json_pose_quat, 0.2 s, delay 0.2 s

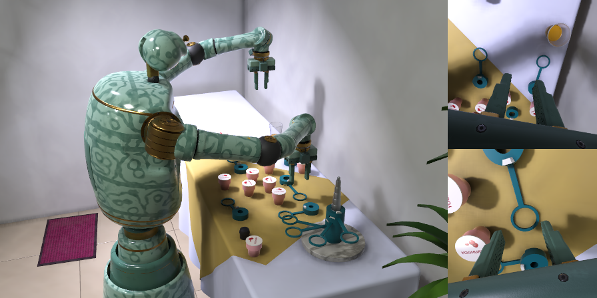R 595 -51 82, -1 -1 -100, 100 1 -1, 50. L 595 383 305, 0 -1 -100, 100 -9 0, 30. Base. Camera -68 -1460 928, 23 87 -43, 96 -27 -2
{"right": {"position": [0.595, -0.051, 0.082], "rotation": [0.002, -0.705, -0.709, 0.006], "gripper": 0.050}, "left": {"position": [0.595, 0.383, 0.305], "rotation": [0.003, 0.738, 0.675, -0.003], "gripper": 0.030}, "base": [0.000, 0.000, 0.000]}

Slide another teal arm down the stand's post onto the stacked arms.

{"right": {"position": [0.598, -0.019, 0.060], "rotation": [0.001, -0.700, -0.714, 0.001]}, "left": {"position": [0.595, 0.383, 0.306]}}
